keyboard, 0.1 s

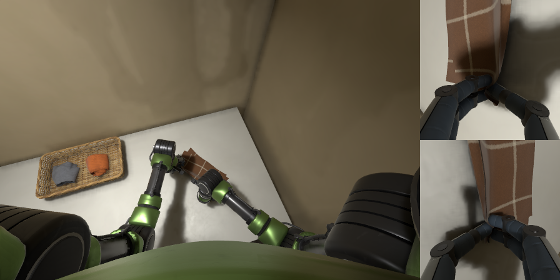R 12 914 213, 22 91 35, 55 -42 72, 0, tips 0 -6 142, 12 6 145, -12 7 144. L -156 914 339, 28 91 31, -55 42 -72, 0, tips 0 6 142, 12 -6 145, -12 -5 145. Base. Head -3 62. Camera 1740, 0 88 47, 100 0 0

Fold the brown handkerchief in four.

R> a1 s1 thumb 0 -2 2 index 0 1 0 L> a1 s1 thumb 0 2 1 index 0 -1 1 middle 0 -2 1
